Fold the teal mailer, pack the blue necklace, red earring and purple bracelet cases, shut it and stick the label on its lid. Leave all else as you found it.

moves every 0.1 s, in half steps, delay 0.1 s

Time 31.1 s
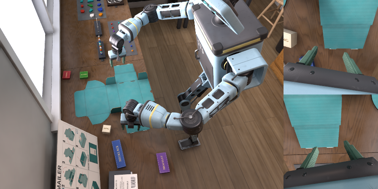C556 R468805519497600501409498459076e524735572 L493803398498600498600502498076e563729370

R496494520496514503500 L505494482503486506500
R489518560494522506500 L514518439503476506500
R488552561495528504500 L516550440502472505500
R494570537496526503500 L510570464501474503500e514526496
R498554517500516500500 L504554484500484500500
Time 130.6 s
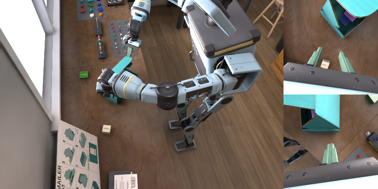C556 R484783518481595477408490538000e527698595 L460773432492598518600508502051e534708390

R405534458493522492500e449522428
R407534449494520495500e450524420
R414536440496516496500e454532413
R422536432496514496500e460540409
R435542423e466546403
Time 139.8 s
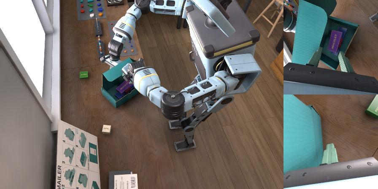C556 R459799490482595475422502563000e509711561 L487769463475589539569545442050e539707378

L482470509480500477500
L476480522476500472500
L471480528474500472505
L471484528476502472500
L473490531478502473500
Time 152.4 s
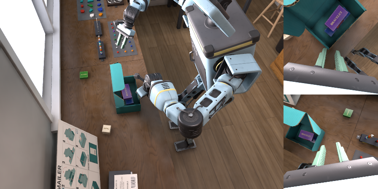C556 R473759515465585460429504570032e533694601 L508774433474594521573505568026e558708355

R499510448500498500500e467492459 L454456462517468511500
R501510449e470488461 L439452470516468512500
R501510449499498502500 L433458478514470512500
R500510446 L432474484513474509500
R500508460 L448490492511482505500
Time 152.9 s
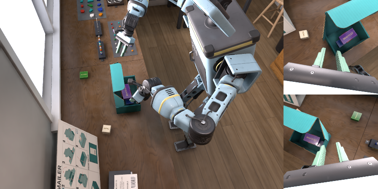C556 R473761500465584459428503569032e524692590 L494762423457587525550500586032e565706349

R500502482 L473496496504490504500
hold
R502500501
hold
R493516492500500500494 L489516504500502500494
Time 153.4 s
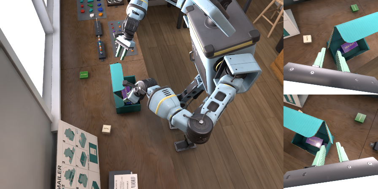C556 R473762495465584459427503569032e521693586 L487761422452584525542497591032e564707350

R483540480501504503500 L471540508500504500500e478512518
R479554474501506503500 L464554514500504500500e471518523
R480546477 L469548514
R487532485 L482532509
L494510504
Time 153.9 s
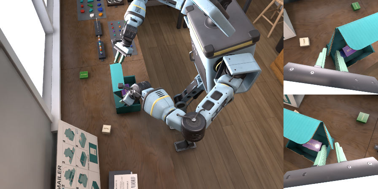C556 R470772490463584460429503571026e517697580 L481771424453584526544497590026e559711355

hold
hold
R500502500500500500474 L500502500500502500474
hold
R500500500
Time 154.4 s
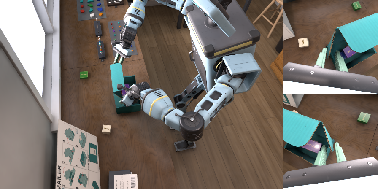C556 R469774489463584460429502570018e516698579 L480772425453584527545497589025e558712355

hold
L499498502500500500500
L499498502
R504500497499508502500 L502500505499492502500
R510502494499520506500 L508502511499480506500
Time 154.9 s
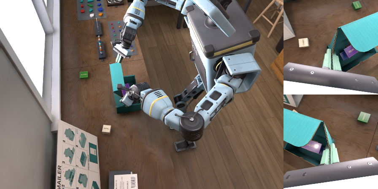C556 R469774490463584460429502571002e516698579 L480772425453584526545497589003e558712355

R515504492500528509500 L514504516498472508500
R516504490497530510500e491512482 L514502516500470509500
R514504489497530510500 L512502517500470509500
R514506489497530510500 L509504518500468509500e480514522
R513506487497530510500 L509506518502468510500e477516524
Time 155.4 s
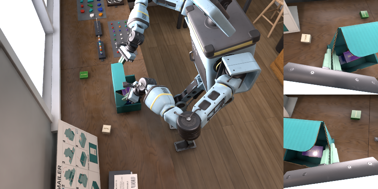C556 R472774488448580471449499586002e514701575 L483773428442580511521502598002e555715358

R513506487496530509500 L509504518502470510500
R513506487496530509500 L509506518502470510500
R511504487496530509500 L506502519504470511500
R511506487496528509500 L505504518504470511500
R510508485493530510500e489520454 L504504520504470511500
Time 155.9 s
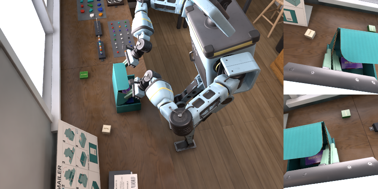C556 R476775484435574486477499597002e510707565 L485774432434574492489501599002e549721366

R512512488493522514500 L507508517502478514500
R518518495495510524500 L514514512499490524500e497524516
R521524502496500531500 L522520509497500530500e504528506
R521524502495498533500 L522522509496504531500e506532505
R520528501497498532500 L521524508496504531500e507538508
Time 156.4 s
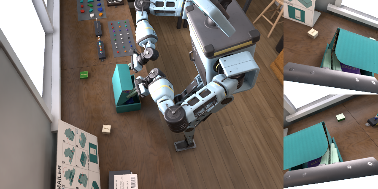C556 R480778483421560493494504600002e509715557 L488777435423560479472497596003e546728372

R518528500497498532500 L519524507495502533500e507538512
R517530502497498534500 L519526507495504533500e506540514
R515530501497498534500 L516526508495504533500e507540517
R512530504500494531500e515560487 L515528505492508530500e507534512
R508528506507488530500e517556506 L513526500487514527500e509520504
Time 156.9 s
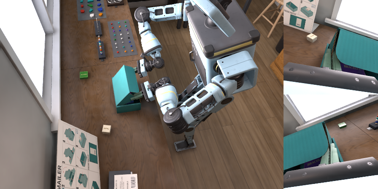C556 R484785484406533490492507599002e510727551 L493784435408533477473494596003e548739376

R505524507511488523500e513540509 L511520501487516518500
R503512504 L505510503494510508500
R500506500505498503500 L503504504
hold
hold
R498504499503500499518
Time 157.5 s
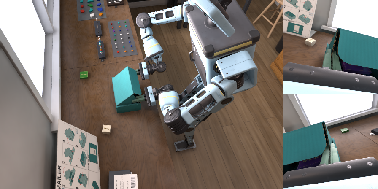C556 R486789485403517484485503599002e513736552 L494788435403517481480499598003e549743377

hold
hold
hold
R510498503
R535494506e513524520
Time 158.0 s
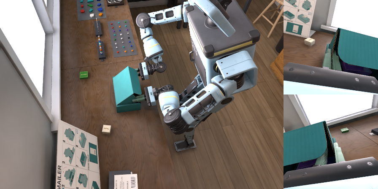C556 R486790485403517485485502599020e513736552 L494788435403517482481499598003e549742377

R552492512503498499500e523540534
R555490520505496498500e523534540
R541490525509494495500e516516544
R522492533519488489500e512492562
R505492540525484486500e511472577
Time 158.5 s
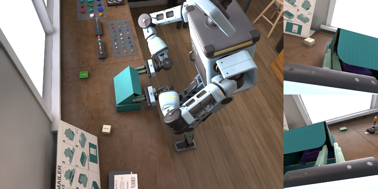C556 R497787489404520483482498598020e517743560 L495788435403517482482499598002e549742377

R498492544526482484500e515464583
R498490541526482484534e516458577
R495486533526482484500
R490480524527482482500
R483476516527482482500
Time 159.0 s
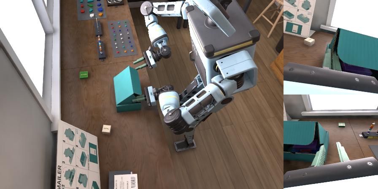C556 R497784500411539475465479591041e521732580 L495788435403517482482499598002e549742377

R479470510526482484500
R477468506528482485500
R477468502529482483500e496424509
R479468498527482482500e494422499
R480470495527482482500
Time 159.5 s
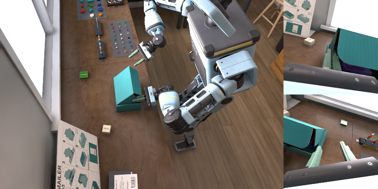C556 R492777502424559473445464576054e520713587 L495788435403517482482499598002e549742377

R484476492527484482500
R487476485526482484500
R492480476521478484500
R494484466516474481500
R499488457514472480500e490452462
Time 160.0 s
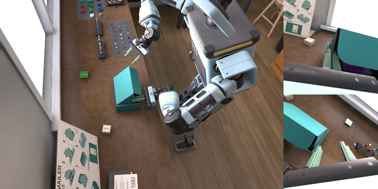C556 R488770499439576476427458555054e518696583 L495788435403517482482499598002e549742377

R502492450514472480500
R507494445513472482500
R510496444513472482500
R510496444515472483500
R508496444516472481500
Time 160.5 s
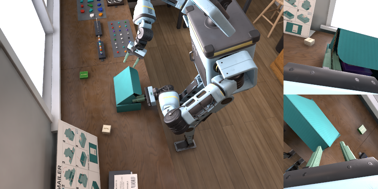C556 R489767485460588474410467528054e515686570 L495788435403517482482499598002e549742377

R507496445514472480500e488486438
R509498446513472482500e488496438
R508502448513472482500e488504438
R509510451516470481500
R509516451513470482500
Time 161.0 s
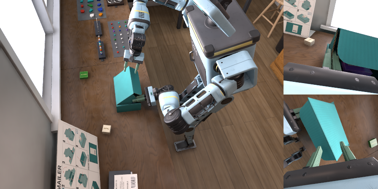C556 R491767470482596479402482499054e511684553 L495788435403517482482499598002e549742377

R508520461512476486500
R505514480506488492500
hold
hold
R504514502499504506497
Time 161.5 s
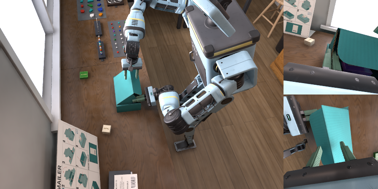C556 R492770462496599485402493482054e509689542 L495788435403517482482499598002e549742377

R507528504498506513500
R505530503497504514500
R502524501497502514500e502492492 L500500500500500500518
R502514501
L500500500
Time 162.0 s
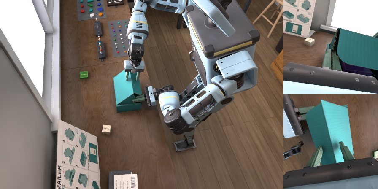C556 R494776463486598484403483485051e509688541 L495788435403517482482499598009e549742377

hold
L504500502
L528494507e517520493
L552490512e534538486
L560490505499502497500e539538479
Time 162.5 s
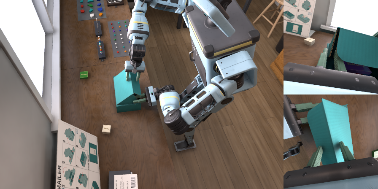C556 R494776463485597484403482485051e509688541 L497788436403517482482499598020e550744376

L555488493497504492500e540522468
L538490472493510483500e543494445
L524492452488514474500
L512494444486516471500
L503494448486518469500
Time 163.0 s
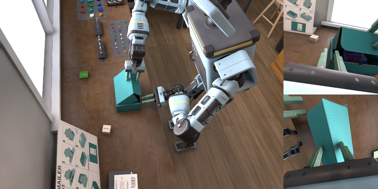C556 R494776463485597484403482485051e509688541 L509785431405529488489506599020e561745364

L486496460486518469500
L469498469486516469500
L452502476485516468500e491430482
L443502481486516469500e481432493
L439500483486516469500e478436500
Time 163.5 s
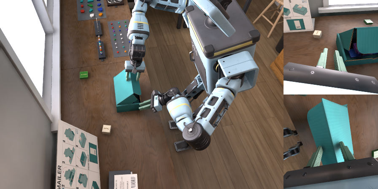C556 R494776463485597484403482485051e509688541 L504784421416554497509520598020e565727352

L442500482486516469500e476440508
L440498482486516469500
L443500481486516469500
L446502487486516469500
L448502492486518469480
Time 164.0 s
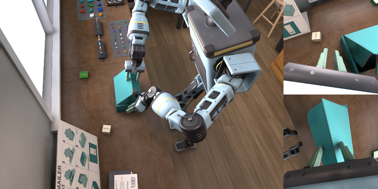C556 R494776463485597484403482485051e509688541 L488784416435576501531526592020e558711355

L450504502487520471500
L454504513490522475500
L457508528495528482500
L460510540500534487500
L464514549502536487500e466508546
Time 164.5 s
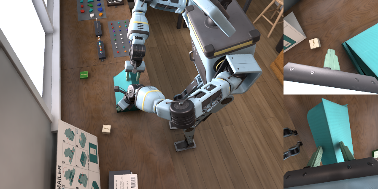C556 R494776463485597484403482485051e509688541 L474785419455589504555524580000e547703366

L465516557503536490500e464514549
L466516559503536490500
L469516558501536489500
L471516559501536489500
L479522561502536487500
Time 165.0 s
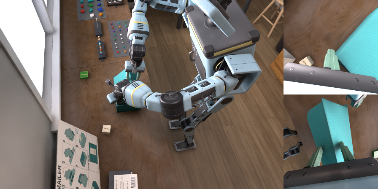C556 R494776463485597484403482485051e509688541 L465789434469593519581515557000e538709380

L487524563502536487500
L491524563501536489500
L498528564500536491500
L504528560502534492500
L510520543501524494500
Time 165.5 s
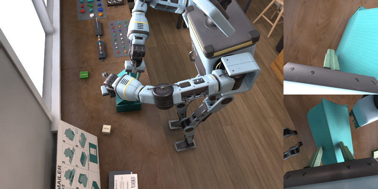C556 R494776463485597484403482485051e509688541 L461795451488595528596504527000e532721400

L514508522500512496500
L510502507
hold
hold
hold
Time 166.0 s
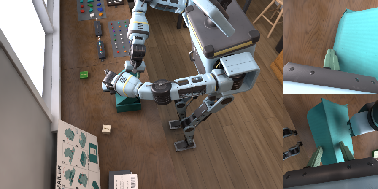C556 R494776463485597484403482485051e509688541 L464798457496595530599500515000e532724406

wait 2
R498508499499500506500 L504500502
R497516501497500510500 L505500503e500492496
R496516500 Le501492498
R491514500
R489514499500500500497 L500500500
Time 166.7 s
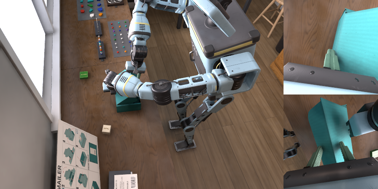C556 R493778463480596483404478485051e509688541 L465798457495595530599500516000e532723406

R487516498501500498500
R489516499502500496500
R489520499
R491524500501500503500
R497528501499500511500
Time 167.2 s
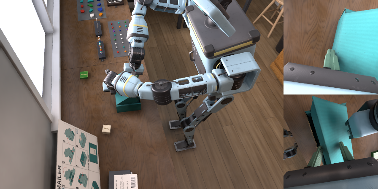C556 R491782463482597483403479485049e509691540 L465798457495595530599500516000e532723405

R504528502497500519500
R508528502497500525500
R510526503495500529500
R510522503496500527500e499510484
R508514502497500516500e500506487
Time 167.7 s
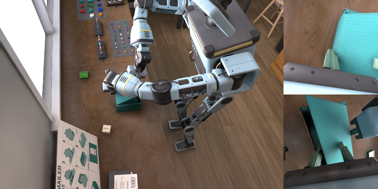C556 R492788463464591481409461486049e508693537 L465798457495595530599500516000e532723405

R504506502499500506500
L500500500
hold
hold
hold
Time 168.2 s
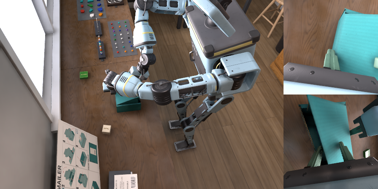C556 R493790463457588479412454486049e508694535 L465798457495595530599500516000e532723405

R510512503503500486505
R521520503504498473511e497514510
R523524503504498469500e496520512
R521524503504500469503 L498496495501500503530
R519522503504500473500 L494470466497500514500
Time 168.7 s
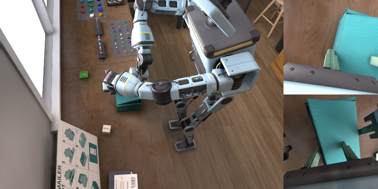C556 R497793464473595482406470484064e508696537 L465798458495595530599500516000e532723405

R515520501503500479500 L493444434492498525500
R512520499502500487500 L509452415492496530500e527438391
R504518500501500494460 L528480407492496530500e540448388
R496482509504508493460 L541494400492498530500e552458390
R481436520510520489460 L543494399492498530500
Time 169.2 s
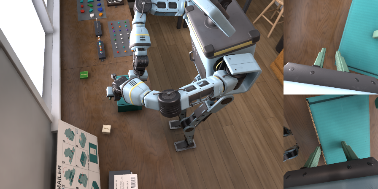C556 R499798464486598484403484485055e508700537 L467789437471593523595525518030e537711382

R449424526512524486460 L542490401492498530500
R422448531512524484467 L544498401492498530500
R405464534512524484500e498504499 L542496401491498531500
R406470532512522486500e499508488 L541494400491498531500
R436478522509514491500 L543496399491496531500
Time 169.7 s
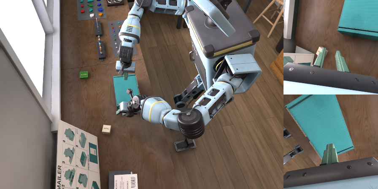C556 R481783472497600497400497506000e508695540 L479787409444582515583553517030e556707356

R476490508504506497500 L541494400491496531500
L543498399491498531500
L542496398491498531500e609524456
L542498398491496531500e604518466
L542498398491496531500
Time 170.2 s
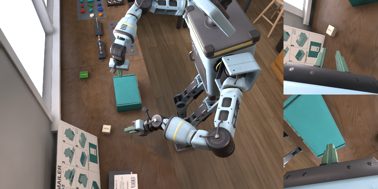C556 R475781474500600500401500510000e508696539 L490786381422563506563576514030e585714340

L539500408492498530500
L537500416491498527500
L534502423492498525500
L531502424493496523500
L533502425494496521500
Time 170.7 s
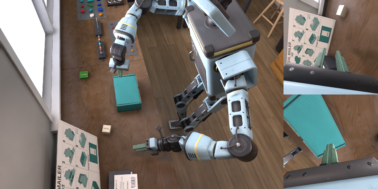C556 R475781474500600500401500510000e508696539 L500786357409541500541591509030e608719335

L534500423493498523500
L536500418491498527500
L538502414493498528500
L535508410492496530500
L528518416492496530500
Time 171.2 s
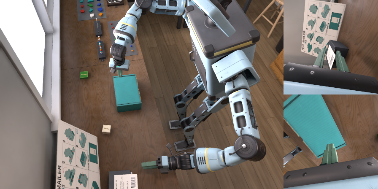C556 R475781474500600500401500510000e508696539 L510786334402518495518598503030e615719335

L506542447496500518500
L487556476499500506500
L484538492
hold
hold
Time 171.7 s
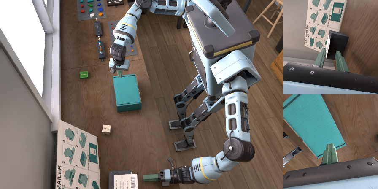C556 R475781474500600500401500510000e508696539 L510796324400507494507600501030e608729337

hold
L477500488500500500496
L452500479
L446500482
L455500491
